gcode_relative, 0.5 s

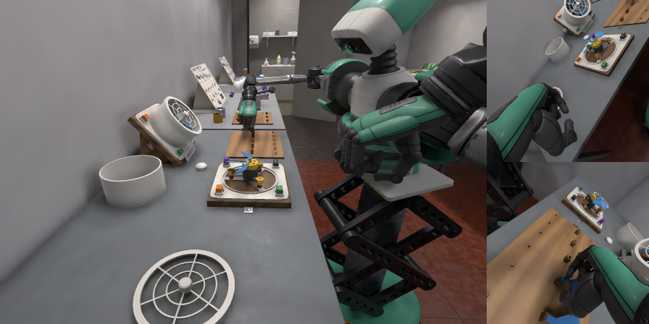R 379 -371 885, 0 1 -100, 17 99 1, 0, tips 17 35 106, 19 55 107, 7 44 65, -10 42 58, -22 41 53. L 306 358 1048, 0 0 -100, -81 58 0, 4, tips 17 -33 106, 18 -60 108, 7 -43 74, -10 -40 66, -21 -39 60. Camera 523 656 1237, -9 -90 -43, -99 11 -1

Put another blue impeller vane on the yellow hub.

T1 G91 G1 X-0.1 Y0.0 Z18.9
T2 G91 G1 X0.0 Y0.0 Z0.0 A0.0 B0.0 C0.0 S3.8
